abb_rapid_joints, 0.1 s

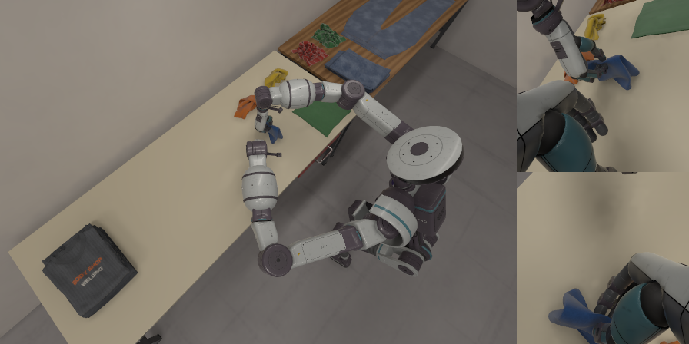R joints 132 8 -92 60 97 -92 -35, 847 50 922, -3 -59 -81, 3 81 -59, 6, tips 21 46 152, 30 73 153, 6 73 153. L joints 138 64 -91 107 99 -70 -2, 718 277 982, -10 10 -99, -69 71 15, 49, tips 21 -24 153, 30 -92 154, 6 -93 154. Torso joints 291. Base. Camera 314 772 2178, 27 -33 -90, -74 -67 2
T_ROB_R: MoveAbsJ [132.0,7.7,-92.0,59.8,96.8,-91.8,-35.2], vmax, fine, tool0;
T_ROB_R: g_MoveTo 6.2;
T_ROB_R: Set_thumb [21.0,46.1,151.8];
T_ROB_R: Set_index [30.3,72.5,153.3];
T_ROB_R: Set_middle [5.9,73.0,153.4];
T_ROB_L: MoveAbsJ [138.1,63.8,-90.8,106.7,99.5,-69.7,-2.1], vmax, fine, tool0;
T_ROB_L: g_MoveTo 48.5;
T_ROB_L: Set_thumb [21.3,-23.5,153.2];
T_ROB_L: Set_index [29.5,-92.5,154.4];
T_ROB_L: Set_middle [6.0,-92.5,154.1];
Set_torso [291.0];
Set_base [0.0,0.0,0.0];

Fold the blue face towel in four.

T_ROB_R: MoveAbsJ [132.0,5.2,-94.0,57.9,96.9,-91.2,-34.9], vmax, fine, tool0;
T_ROB_R: g_MoveTo 0.0;
T_ROB_R: Set_thumb [22.0,53.1,149.7];
T_ROB_R: Set_index [30.0,68.0,151.9];
T_ROB_R: Set_middle [5.9,71.7,152.9];
T_ROB_L: MoveAbsJ [138.2,64.5,-90.7,106.5,100.0,-70.8,-3.0], vmax, fine, tool0;
T_ROB_L: g_MoveTo 48.9;
T_ROB_L: Set_thumb [21.5,-23.1,153.2];
T_ROB_L: Set_index [29.5,-92.8,154.4];
T_ROB_L: Set_middle [5.9,-93.2,154.0];
Set_torso [292.0];
Set_base [0.0,-0.1,0.0];
